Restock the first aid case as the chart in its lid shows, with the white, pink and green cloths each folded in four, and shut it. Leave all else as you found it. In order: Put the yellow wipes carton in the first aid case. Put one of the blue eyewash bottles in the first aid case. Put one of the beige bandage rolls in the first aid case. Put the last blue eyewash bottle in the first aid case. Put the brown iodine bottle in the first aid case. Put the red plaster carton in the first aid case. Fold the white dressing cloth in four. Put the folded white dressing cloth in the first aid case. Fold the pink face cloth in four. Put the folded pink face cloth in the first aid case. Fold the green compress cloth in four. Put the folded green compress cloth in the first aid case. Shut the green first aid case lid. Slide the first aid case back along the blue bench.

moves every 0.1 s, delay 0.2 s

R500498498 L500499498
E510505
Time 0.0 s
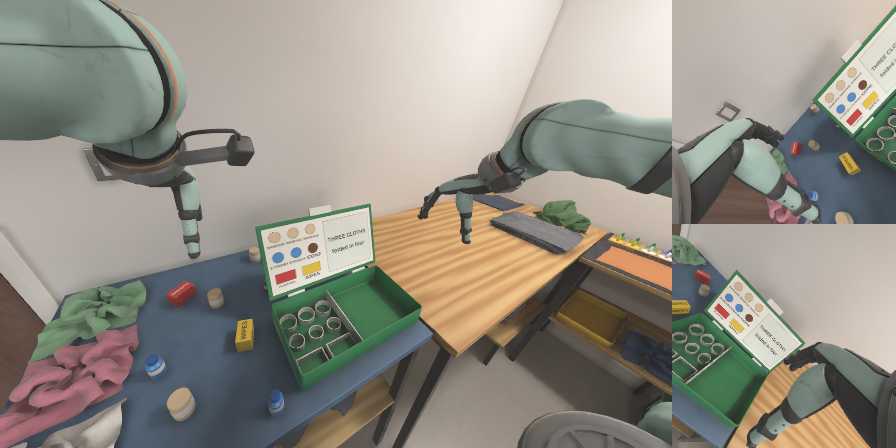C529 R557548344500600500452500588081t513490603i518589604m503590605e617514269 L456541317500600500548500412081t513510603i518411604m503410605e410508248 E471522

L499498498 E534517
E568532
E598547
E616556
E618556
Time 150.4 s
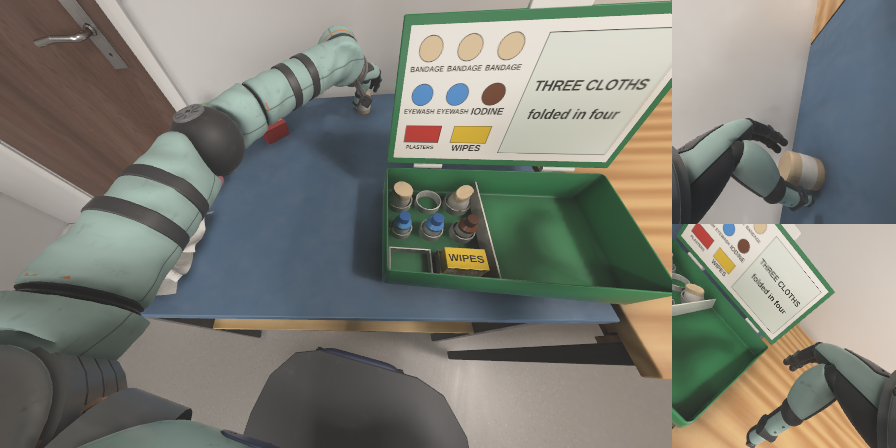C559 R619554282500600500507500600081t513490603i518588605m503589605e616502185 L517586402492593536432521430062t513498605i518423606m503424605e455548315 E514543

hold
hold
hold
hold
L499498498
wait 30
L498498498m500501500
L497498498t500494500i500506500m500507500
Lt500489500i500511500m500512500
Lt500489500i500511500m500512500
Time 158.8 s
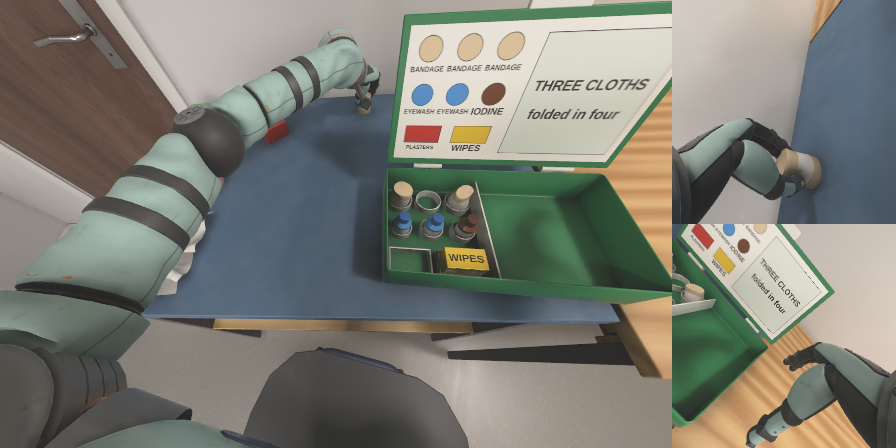C559 R619554282500600500507500600081t513490603i518588605m503589605e616502185 L517587401492593536432521430028t513482604i518443606m504441605e455548315 E514543

L496479494e494488501
L494476491
L491478486
L487481483
L483484478
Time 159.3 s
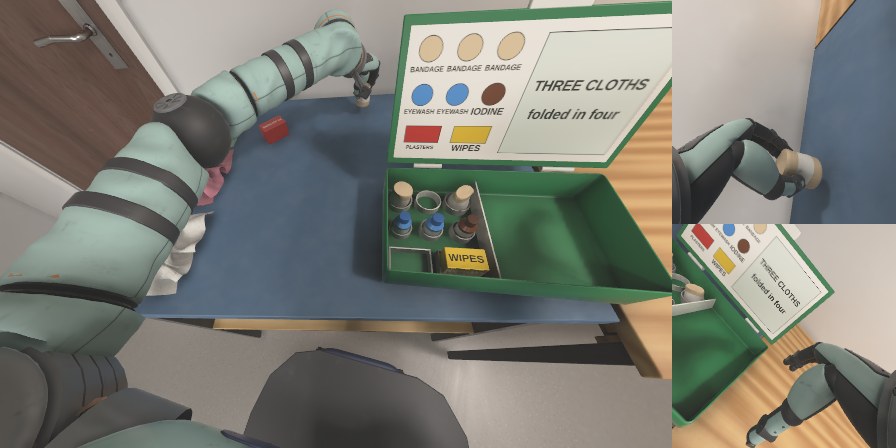C559 R619554282500600500507500600081t513490603i518588605m503589605e616502185 L515579399492593536432521430028t513482604i518443606m504441605e451544315 E514543

L480486473
L479487470
L479488468
L481490466
L484492466499501500500e473491492
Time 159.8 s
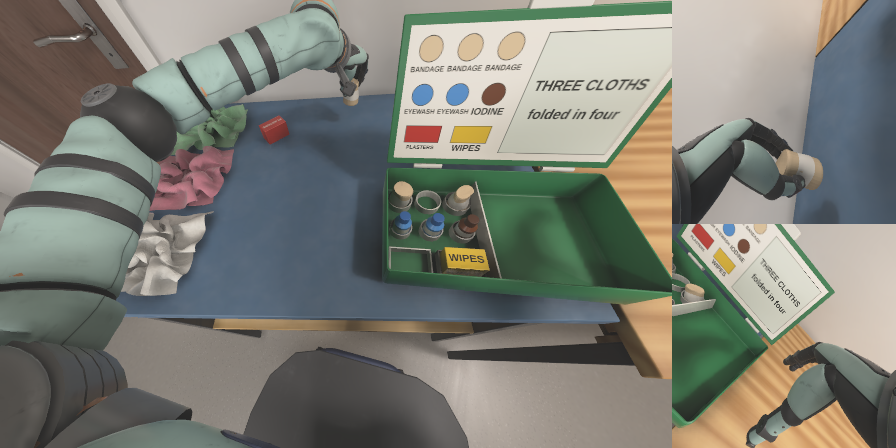C559 R619554282500600500507500600081t513490603i518588605m503589605e616503185 L507571387492593536432521430028t513482604i518443606m504441605e432539314 E514543

L488493467
L492494467499501500500
L496494466
L498495465499502500500
L498495463500503500500
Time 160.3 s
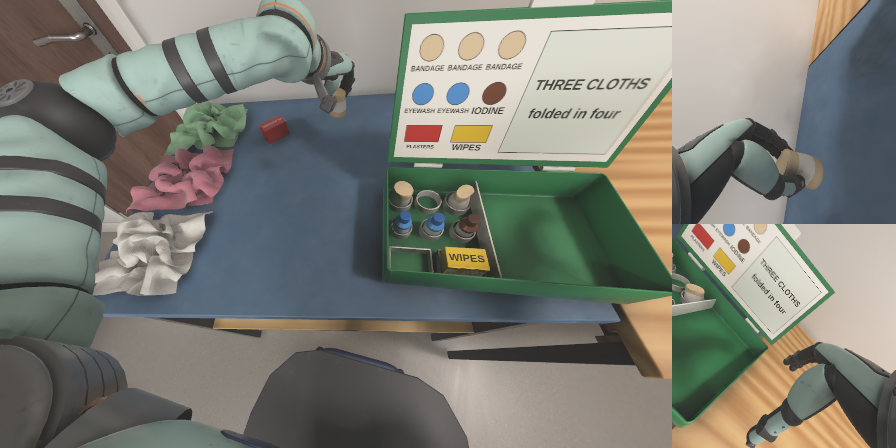C560 R619553282500600500507500600081t513490603i518588605m503589605e616502185 L499567369492593536431521431028t513482604i518443606m504441605e417535310 E514543

L498496463
L499496463499502500500
L500496463499502501500
L501496464499502501500
L501496466499502500500
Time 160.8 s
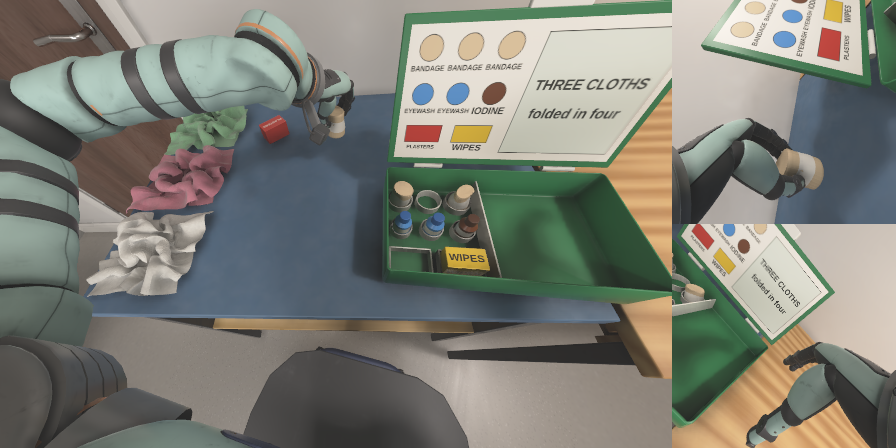C560 R619553282500600500507500600081t513490603i518588605m503589605e616503185 L499565350494593537429522433028t513482604i518443606m504441605e411532307 E514543

L501497469499502500500
L503498472500503500500
L507498473500504500500
L512499474499504500500
L520499474499504500500e521494509
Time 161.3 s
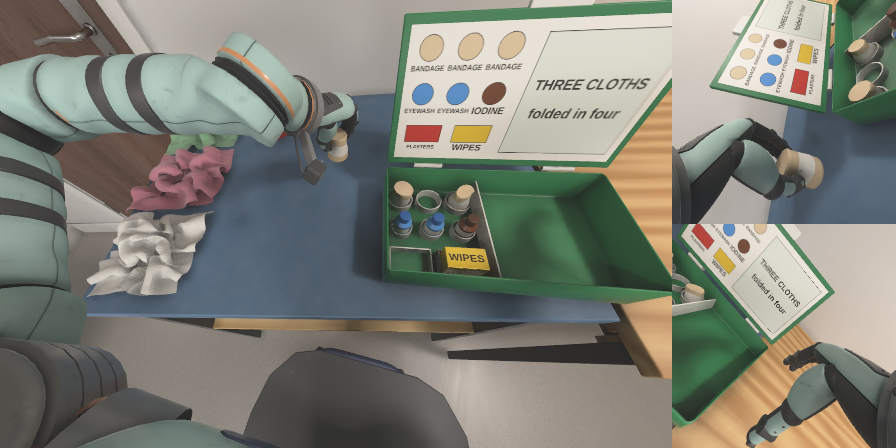C559 R619553282500600500507500600081t513490603i518588605m503589605e617503185 L500564332495593537426521436028t513482604i518443606m504441605e410529306 E514543

L526498475500505500500
L530498478500505500500
L532499482500505500500
L533499488500505500500
L532499493500505499500
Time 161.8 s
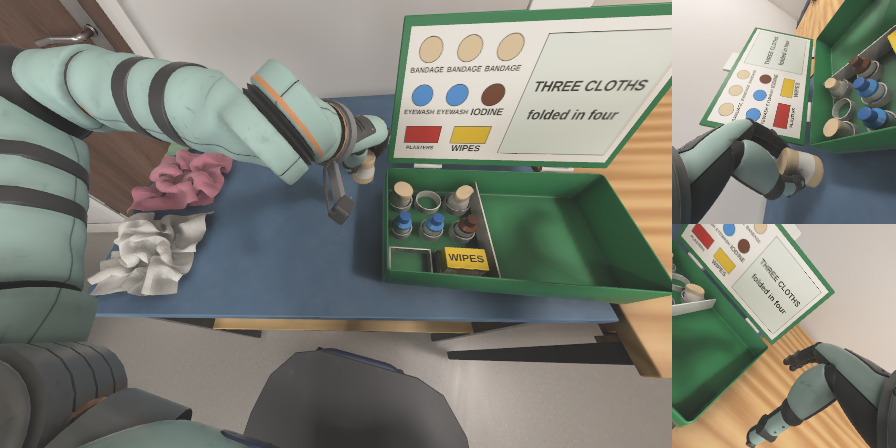C559 R619554282500600500507500600081t513490603i518588605m503589605e617503185 L512564319498593537421521443028t513482604i518443606m504441605e422526311 E514543

L532500496500505499500
L532502497500505499500
L531504498500504499500
L528506499500504500500
L523513503
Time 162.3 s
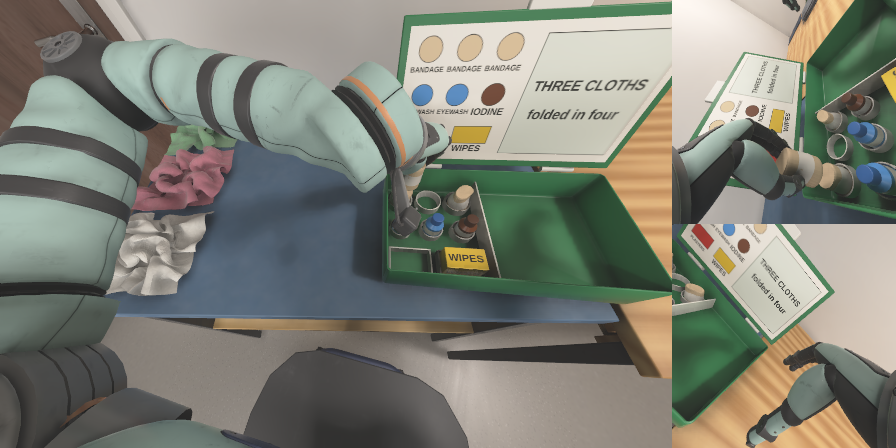C559 R619554282500600500507500600081t513490603i518588605m503589605e616503185 L531565315501593537416521450028t513482604i518443606m504441605e441528315 E514543

L518521507
L510523505
L503520502
L499514499
L498510499
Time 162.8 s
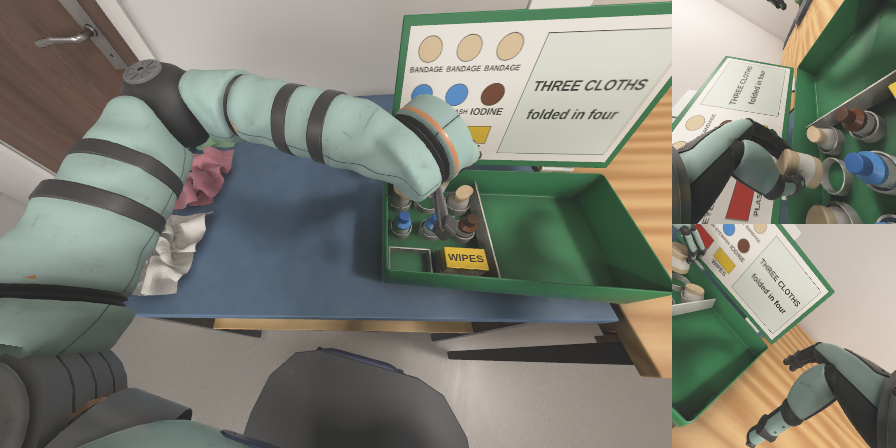C559 R619554282500600500507500600081t513490603i518588605m503589605e616503185 L543574317502593536414520453027t513482604i518443606m504441605e451536315 E514543

L499505499
hold
hold
hold
hold
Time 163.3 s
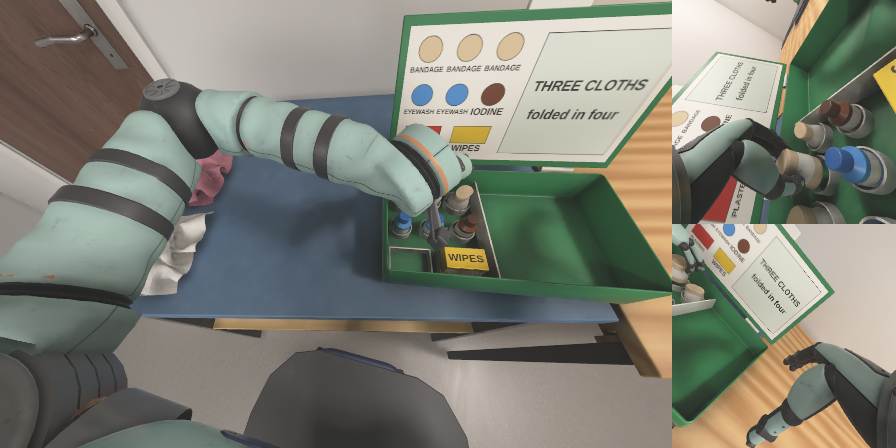C559 R619554282500600500507500600081t513490603i518588605m503589605e616503185 L543580317502593537414520453027t513482604i518443606m504441605e451540316 E514543

hold
L499498500
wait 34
L499499500
L499502500
L499504500
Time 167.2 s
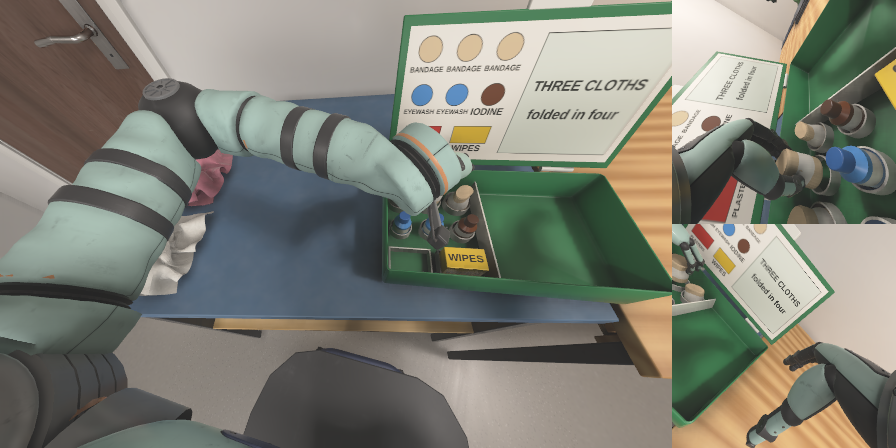C559 R619554282500600500507500600081t513490603i518588605m503589605e616503185 L543580317502593537414520453027t513482604i518443606m504441605e451540316 E514543

L499504500
L499504500
L499504499
L499503499
L499504499
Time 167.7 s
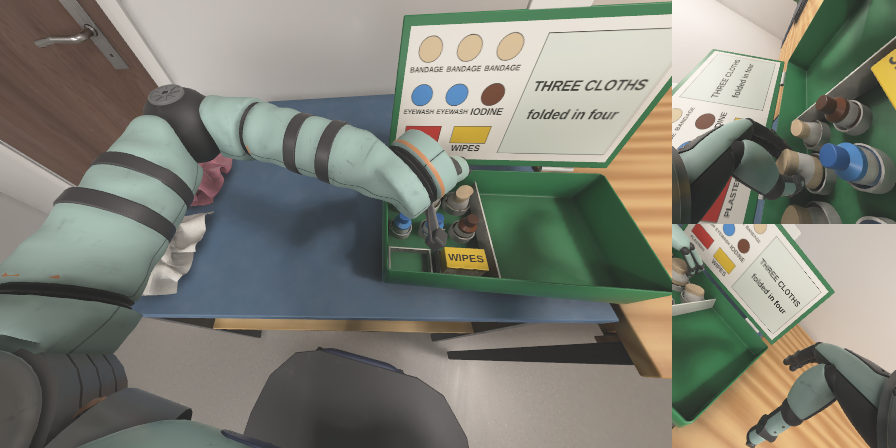C559 R619554282500600500507500600081t513490603i518588605m503589605e616503185 L543582318502593536414520453027t513482604i518443606m504441605e451542316 E514543

L499504499
L499504499
L499503499
hold
hold
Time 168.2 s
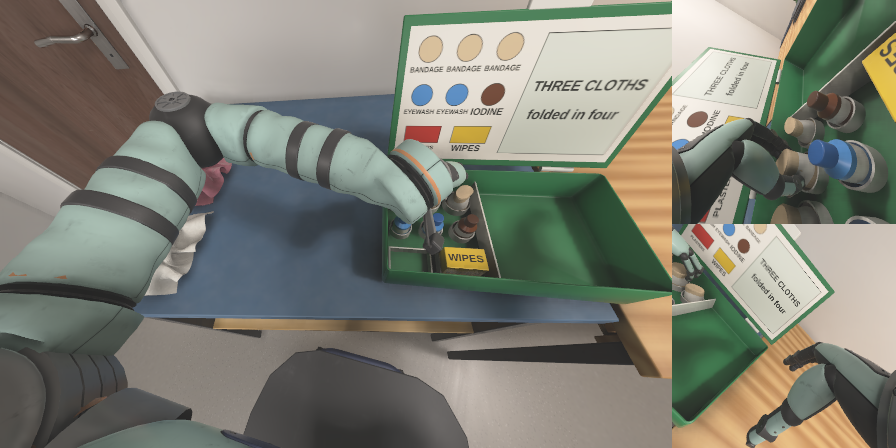C559 R619554282500600500507500600081t513490603i518588605m503589605e616503185 L543585318502593536414520453027t513482604i518443606m504441605e451544316 E514543

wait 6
Lt500502500i500496499m500497500
Lt500505500i500493499m500494500
Li500492499m500493500
Li500494500
hold
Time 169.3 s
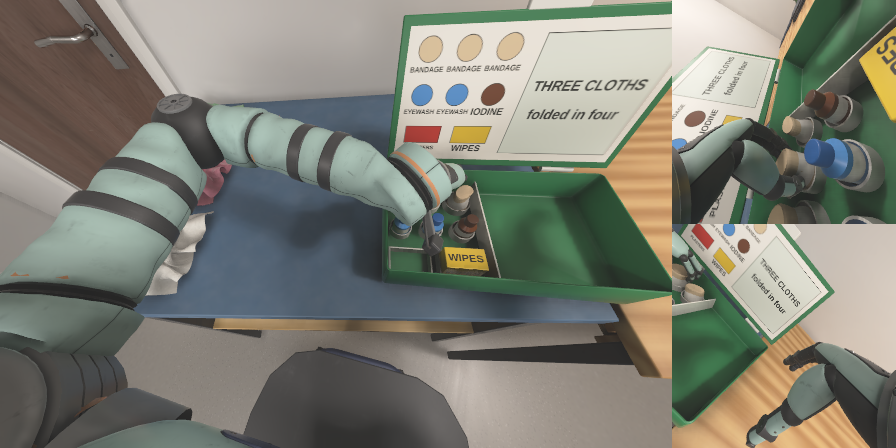C559 R619554282500600500507500600081t513490603i518588605m503589605e616503185 L543586318502593537414520453032t513483604i518440605m504439605e451544316 E514543

hold
hold
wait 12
L499489499
L498479498
L496470496499498499500
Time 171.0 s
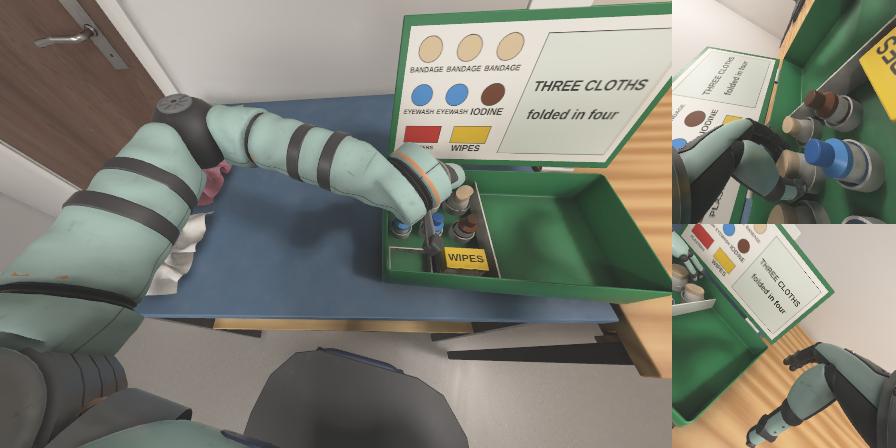C559 R619554282500600500507500600081t513490603i518588605m503589605e616503185 L543586318502593537414520453040t513487604i518434605m503434605e451544316 E514543

L493463494497494499500e499472499
L482464491495490499500e493468498
L472468490494488499500t500502500i500499500m500499500e485469497
L465479497494486499500e477477497
L462489506494485499500t500503500i500498500m500498500
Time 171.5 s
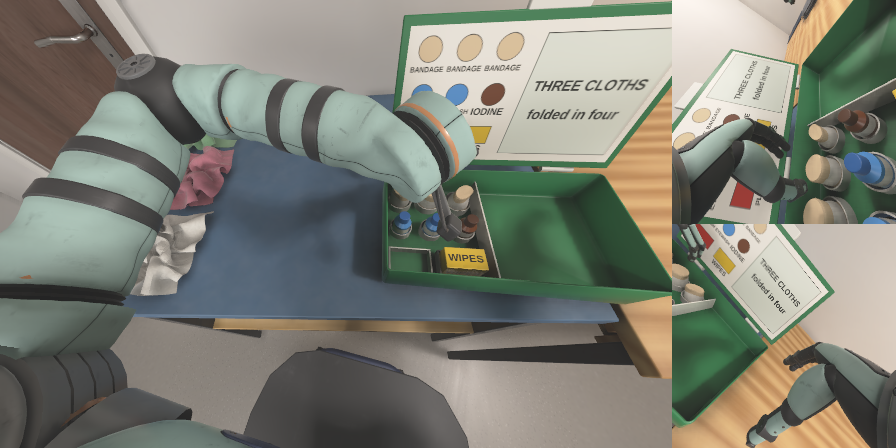C559 R619554282500600500507500600081t513490603i518588605m503589605e616503185 L539570315501595533419520445040t513487604i518434605m503434605e450532315 E514543

L458494513493484498500i500498500m500498500
L455496517494484498500t500502500i500497500m500498500
L453497520494485499500t500502500m500498500
L453497521494485499500t500502500m500498500
L457498522494484499500t500503500i499498500m500497500
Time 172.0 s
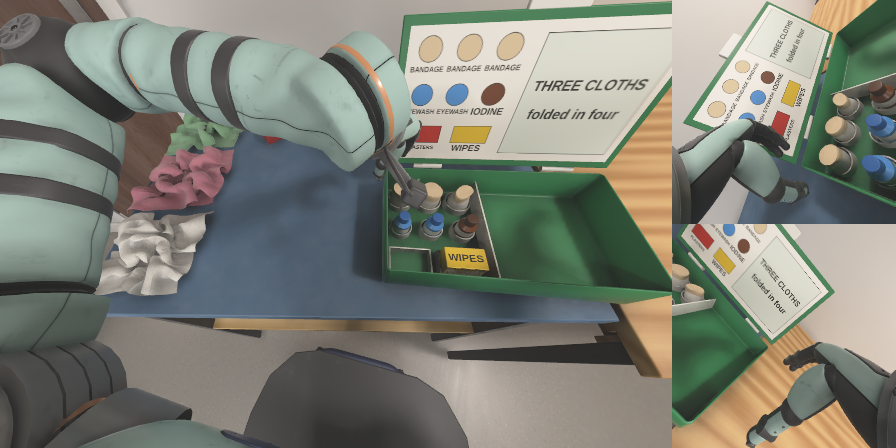C559 R619554282500600500507500600081t513490603i518588605m503589605e616503185 L518564319497598521438515423046t512490604i518432605m503432605e433523313 E514543

L461498522495484499500m500498500
L465498521496484498500t500502500i500498500m500498500
L469499520498484498500t500502500i500498500m500498500
L472499521499484499500i500498500
L474499522499484499500t500502500
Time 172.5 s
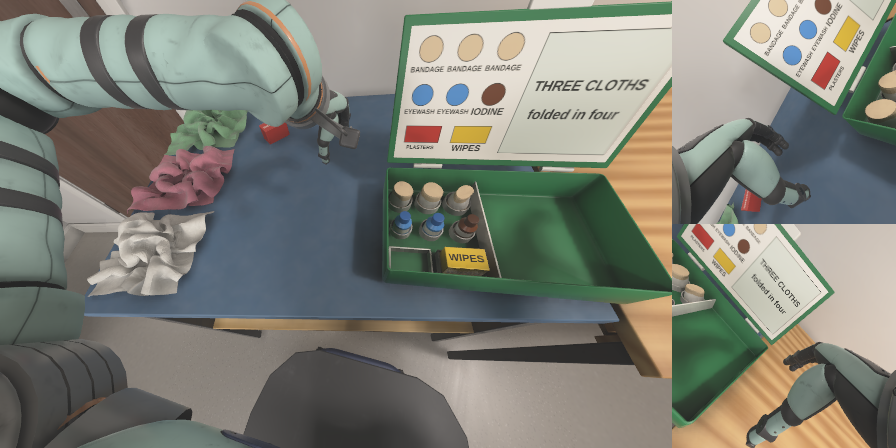C559 R619554282500600500507500600081t513490603i518588605m503589605e617503185 L496564331496599509463507407051t512493604i517429605m503429605e414522306 E514543

L474499523499484499500i500498500m500498500
L475500523499484499500t500502500
L477499524499484498500i500498500
L478499525499484498500t500502500m500499500
L478500526499484499500m500499500
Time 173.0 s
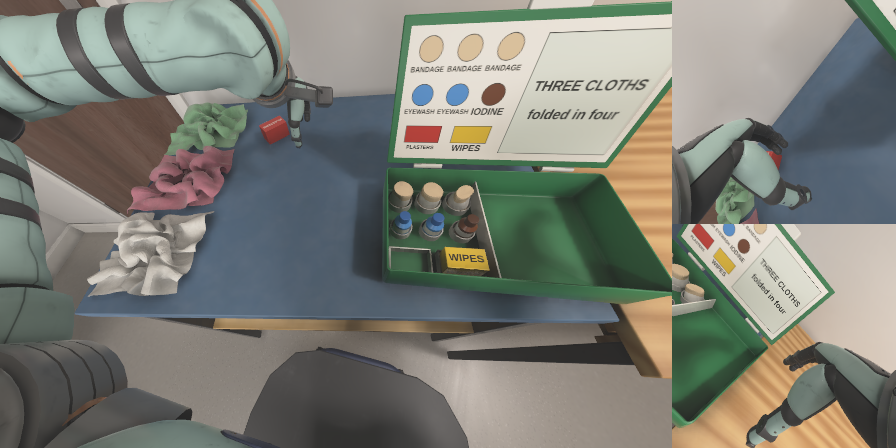C559 R619554282500600500507500600081t513490603i518588605m503589605e617503185 L482564344497600505494505400056t512495604i518426605m503426605e408522303 E514543

L478500526499484499500t500502500i500499500m500498500
L479500527499484498500i500498500
L479500528499484498500
L479502529500484499500m500499500
L479505531500484500500
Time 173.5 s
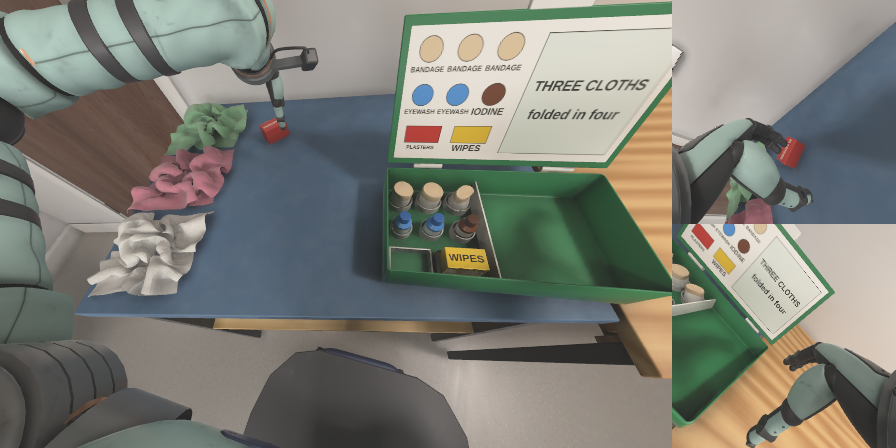C559 R619554282500600500507500600081t513490603i518588605m503589605e617503185 L470565359499600501525501403060t512497604i518424605m503424605e408523303 E514543

L479510534500484500500
L481516534501484500500
L486524526501487500500
L491530516501492500500
L495531508501496501500
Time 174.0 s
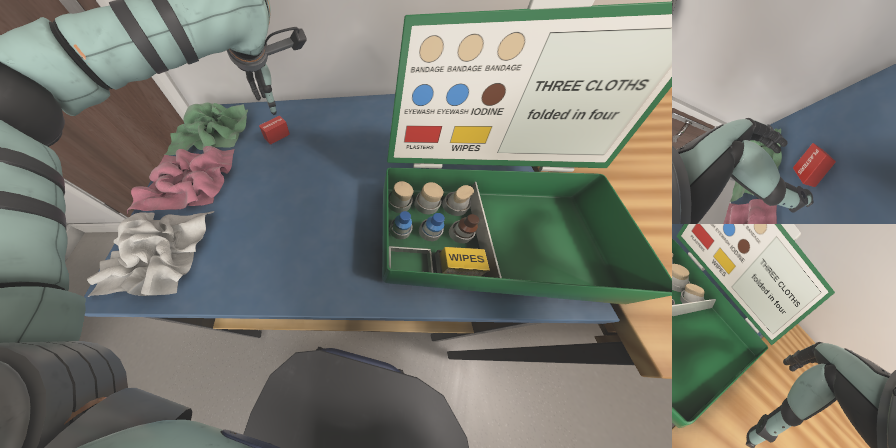C559 R619554282500600500507500600081t513490603i518588605m503589605e617503185 L459570377500600499553499415061t512497604i518423605m503423605e414527307 E514543

L498529502
L500522499501500500500
L500515499
L499507499
hold
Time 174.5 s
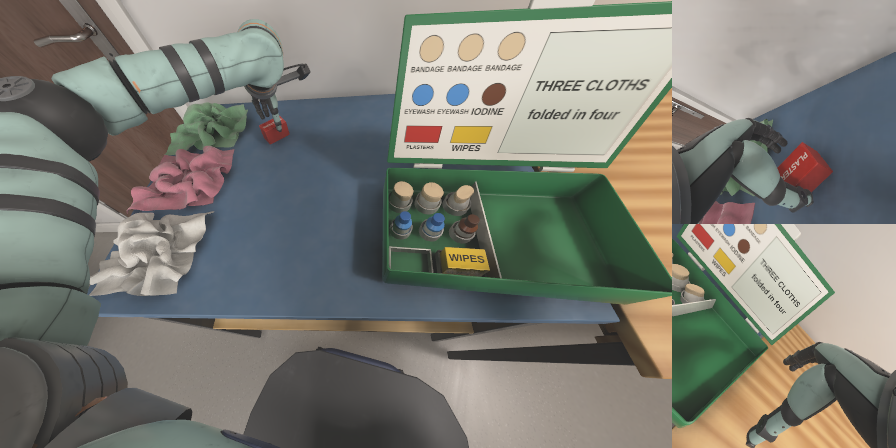C559 R619554282500600500507500600081t513490603i518588605m503589605e616503185 L456586382500600500560500420061t512497604i518423605m503423605e417534310 E514543

hold
hold
hold
L500498499
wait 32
Lt500495500i500504500m500503500
Lt500490500i500510500m500509500
Lt500487500i500513500m500512500
Lt500488500i500513500m500512500
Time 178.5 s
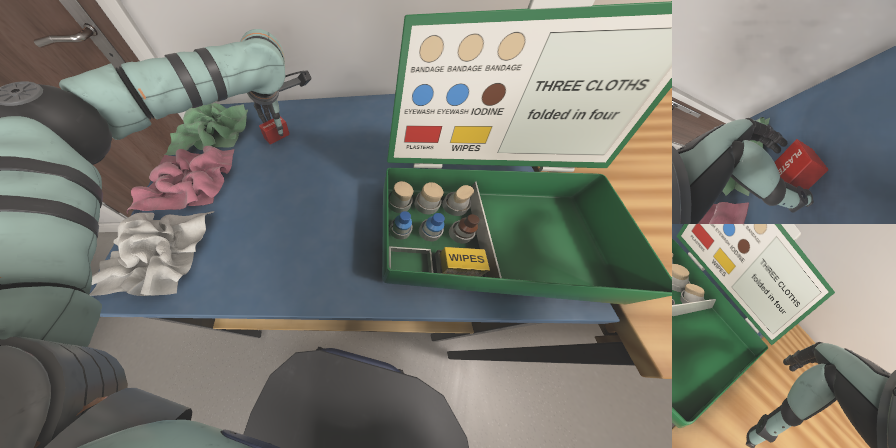C559 R619554282500600500507500600081t513490603i518588605m503589605e617503185 L456588382500600500560500420060t512497604i518424605m503424605e417535310 E514543

Lt500489500i500511500m500512500
Lt501498500i500502500m500501500
Lt501496499i500502499m500499499
L500499498t501495499m500498499
Lt500493499i500505499m500503499
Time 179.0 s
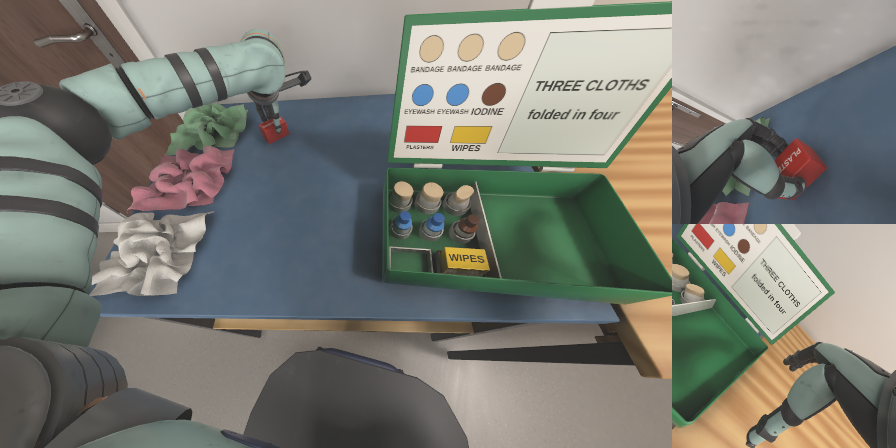C559 R619554282500600500507500600081t513490603i518588605m503589605e617503185 L456588382500600500560500420034t512484605i518438605m503437605e417535310 E514543

Lm500503500
hold
hold
hold
hold
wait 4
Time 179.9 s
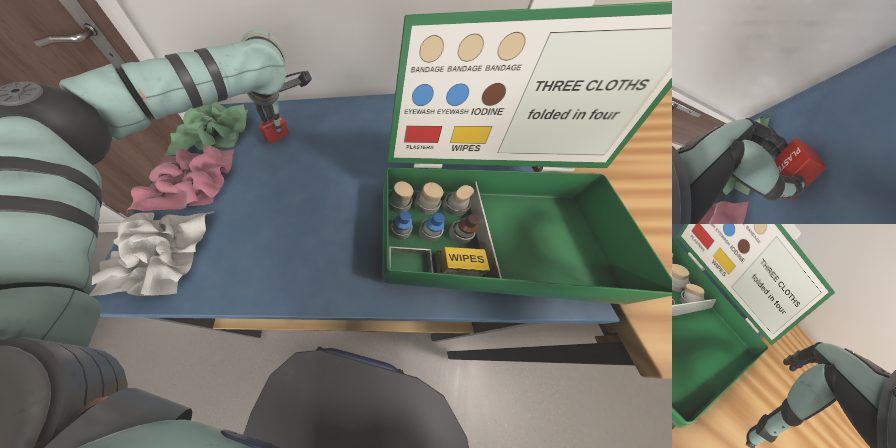C559 R619554282500600500507500600081t513490603i518588605m503589605e616503185 L457588381500600500560500420032t512483604i518438605m503438605e417535310 E514543

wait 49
L499497499
L499490499
L500482499
L501476497
L502473495500501500500
L505474489500503500500
L509478482500506500500
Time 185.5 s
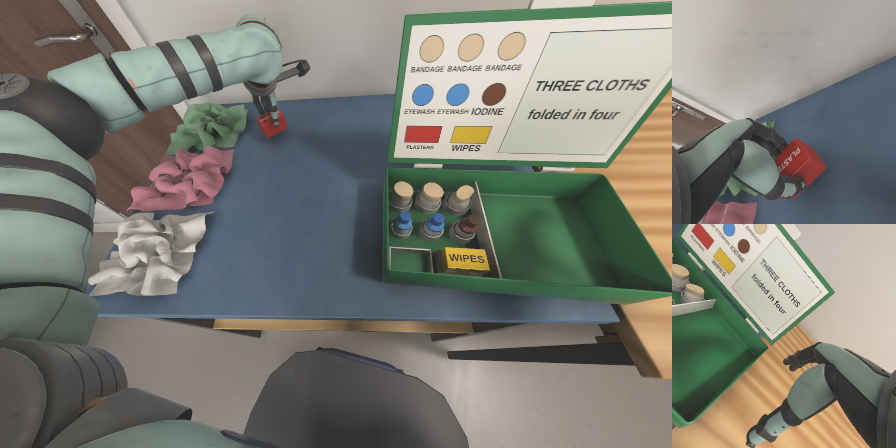C559 R619554282500600500507500600081t513490603i518588605m503589605e616503185 L457582381500600500560500420032t512483604i518438605m503438605e417533309 E514543

L512481475500507500500
L514482469500508500500
L516485464499508500500
L518488463499507499500
L518492465499507499500
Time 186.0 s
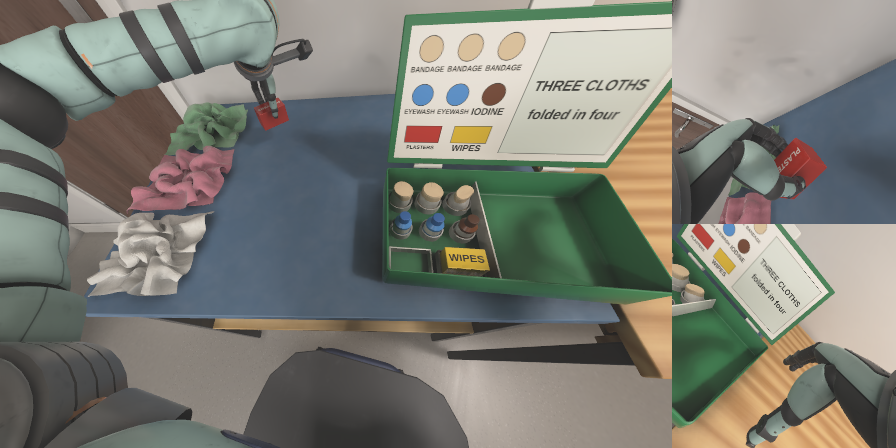C559 R619554282500600500507500600081t513490603i518588605m503589605e617503185 L462570370500600501551501414032t512483604i518438605m503438605e412526306 E514543

L517494468499508500500
L517496469499508500500
L518496469499508500500
L518496468499508500500
L518497468499508500500
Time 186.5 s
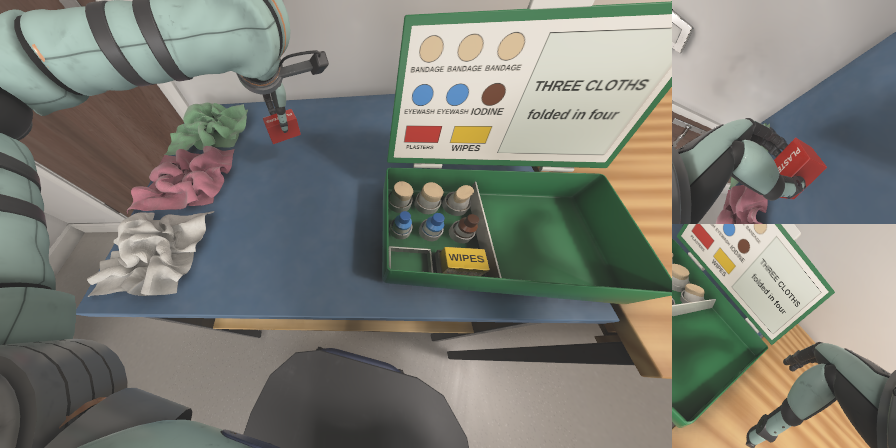C559 R619554282500600500507500600081t513490603i518588605m503589605e617503185 L472567352500600501537500407032t512483604i518438605m503438605e410522304 E514543

L519497469500508500500
L519497469500507499500
L519497469499507499500
L520497469499508500500
L520498469499508500500
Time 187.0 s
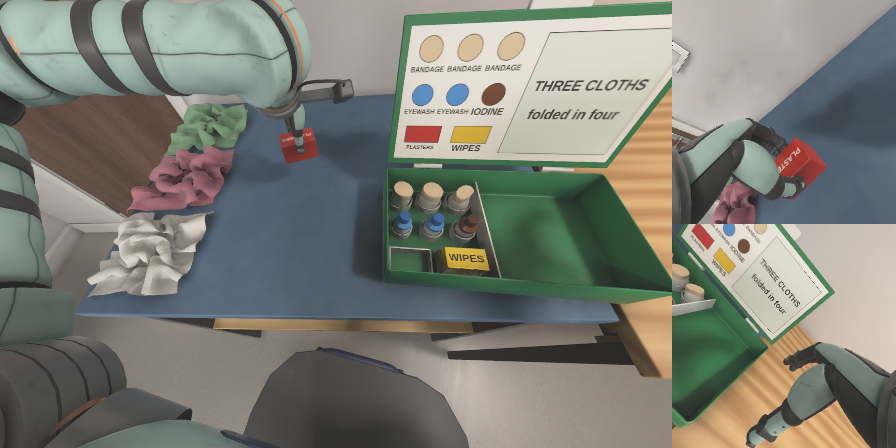C559 R619554282500600500507500600081t513490603i518588605m503589605e617503185 L483566335500600501523501403032t512483604i518438605m503438605e413518304 E514543

L520498470500508500500
L521497470500508500500
L521498470499508500500
L521498471499507500500
L522498472500506499500
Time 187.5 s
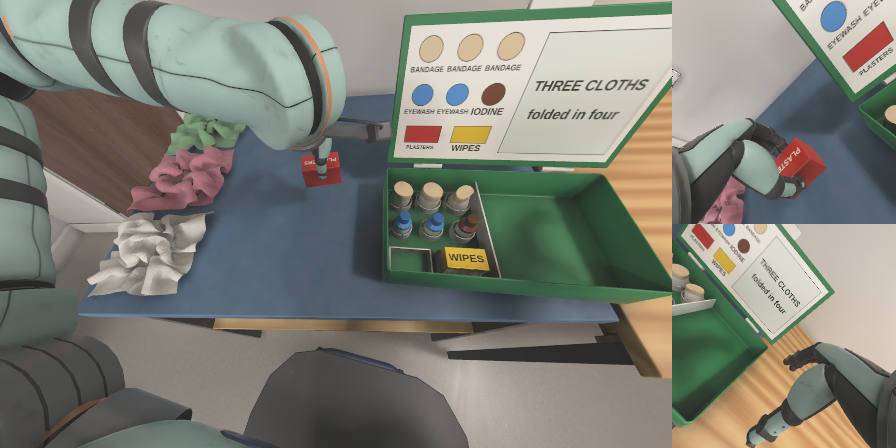C559 R619554282500600500507500600081t513490603i518588605m503589605e617503185 L494565319500600501508501400032t512483604i518438605m503438605e423512306 E514543

L523498471500506499500
L523498470499505500500
L523498471499504500500
L524498472500505499500e534494498
L525498475500505499500e533497498
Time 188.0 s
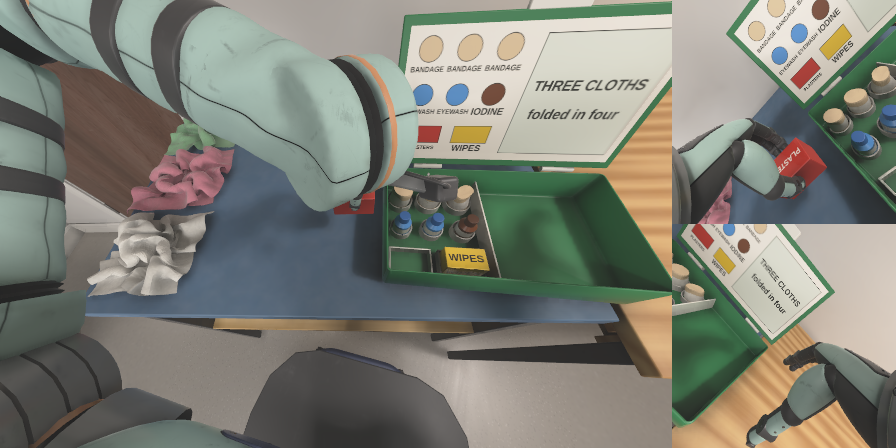C559 R619554282500600500507500600081t513490603i518588605m503589605e616503185 L507565303500600500496500400032t512483604i518438605m503438605e439506307 E514543

L526499478499504500500e533498497
L528502482499503500500e536501495
L529506485500502499500e535505496
L522514490e528512500
L513521495500501499500
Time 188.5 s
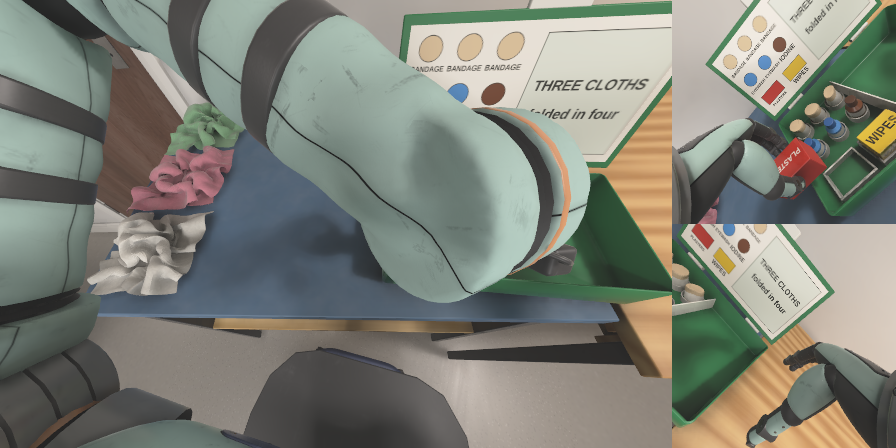C559 R619554282500600500507500600081t513490603i518588605m503589605e616503185 L522565290499600500489500401032t512483604i518438605m503438605e458502304 E514543

L505524498
L500523499
L499518499
L499513498
L499506499
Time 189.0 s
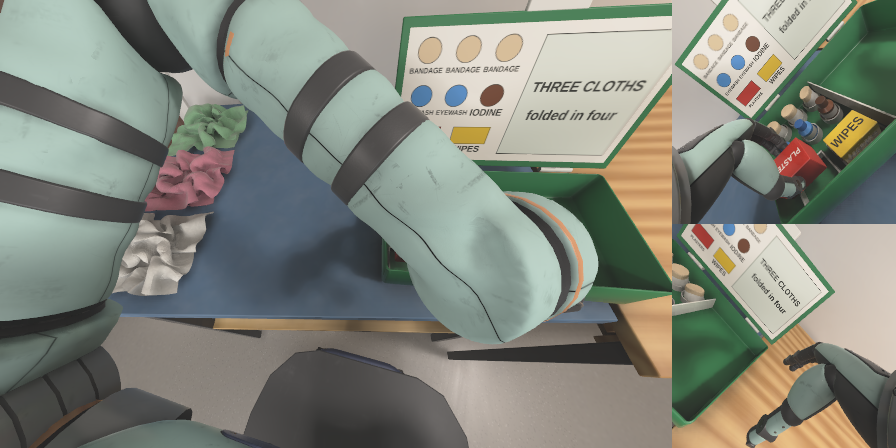C559 R619554282500600500507500600081t513490603i518588605m503589605e616503185 L529577287500600500488500401032t512483604i518438605m503438605e469510305 E514543

hold
hold
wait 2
L498499499
hold
hold
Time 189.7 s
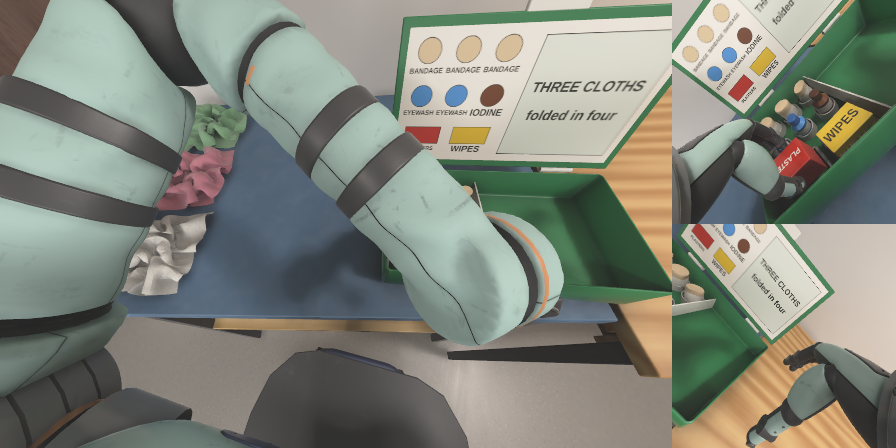C559 R619554282500600500507500600081t513490603i518588605m503589605e616503185 L529581287500600500488500401032t512483604i518438605m503438605e470512306 E514543

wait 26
Lt502494499m500503499
hold
hold
hold
hold
hold
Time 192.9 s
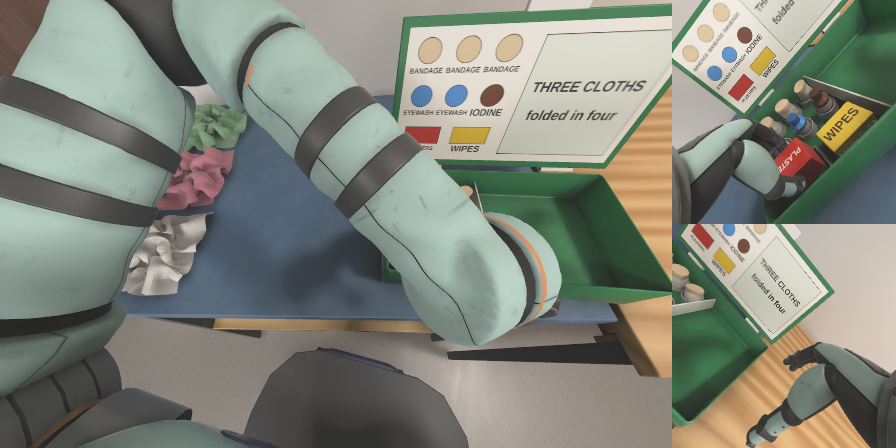C559 R619554282500600500507500600081t513490603i518588605m503589605e616503185 L529581287500600500488500401032t514483604i518438605m503438605e470512306 E514543

Lt499494500m500502500
L499500500
L499502500
L499504499
L499504499
L499504499e501509503
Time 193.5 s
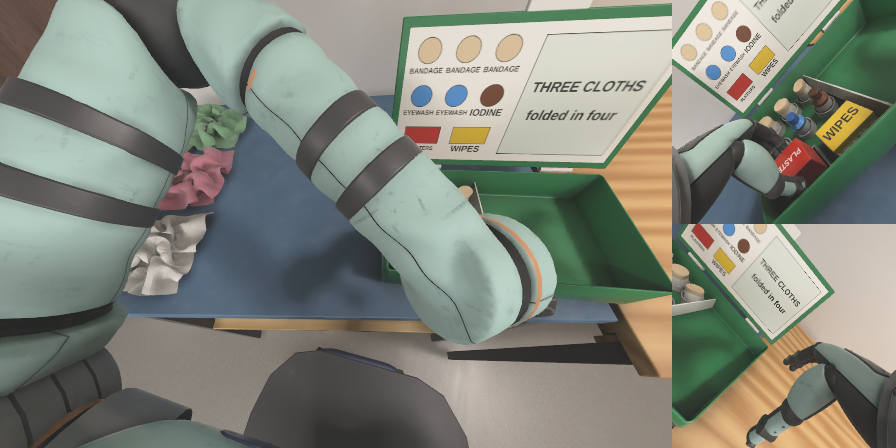C559 R619554282500600500507500600081t513490603i518588605m503589605e616503185 L529582288500600500488500401032t513483605i518439605m503438605e470513306 E514543

L499504499
L499504499
L499504499
L499504499
L499504499
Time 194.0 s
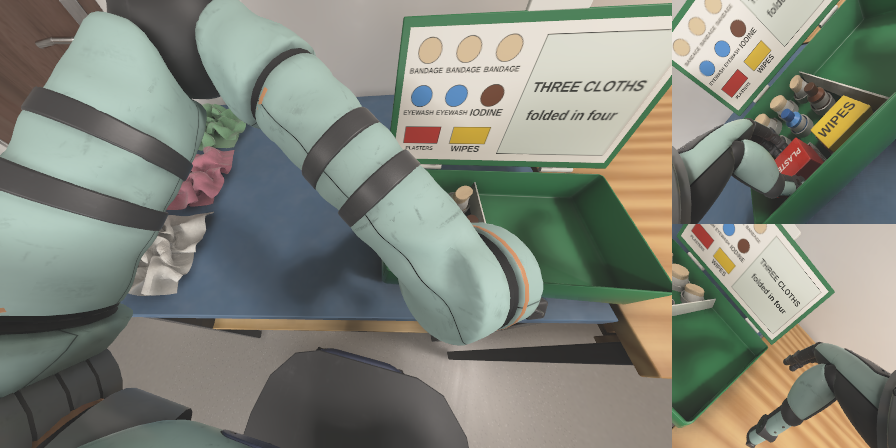C559 R619554282500600500507500600081t513490603i518588605m503589605e616503185 L529585287500600500488500401032t512483605i518439605m503438605e471515307 E514543

L499503498
hold
L498499498
hold
hold
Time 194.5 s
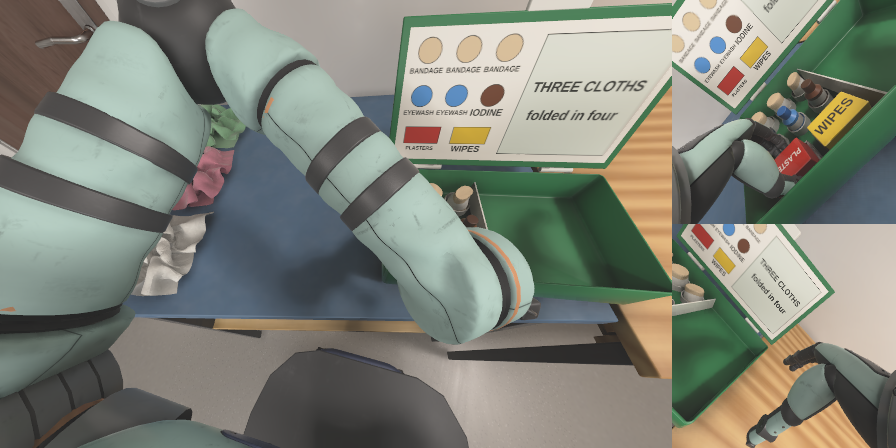C559 R619554282500600500507500600081t513490603i518588605m503589605e616503185 L529587288500600499488499401032t512483605i518438605m503438605e472517307 E514543

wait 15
L499499499t499495499i500504500
L499499500t500498500i500502500m500501500
Lt500501500i500499500m500499500
hold
Lt500502500i500498500m500498500
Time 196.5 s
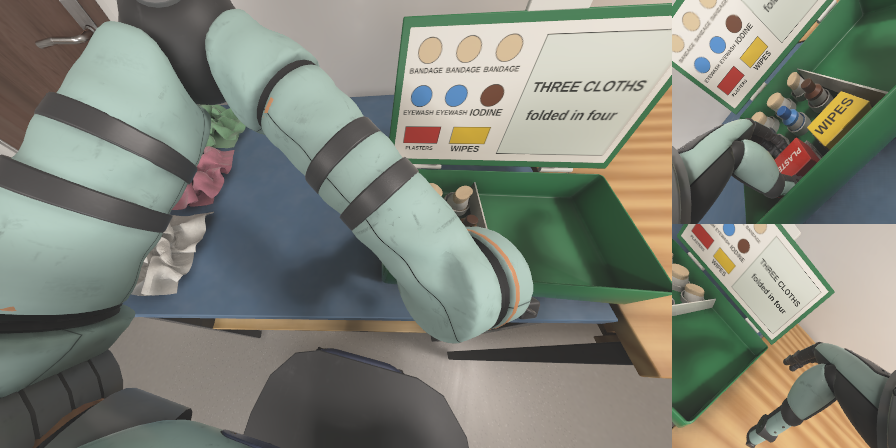C559 R619554282500600500507500600081t513490603i518588605m503589605e616503185 L529587288500600500488500401032t513483605i518438605m503438605e471517307 E514543

Lt500502500i500498500m500497500
Lt500503500i500497500
Lt500503500i500499500m500499500
Lt500504500
Li500501500
hold
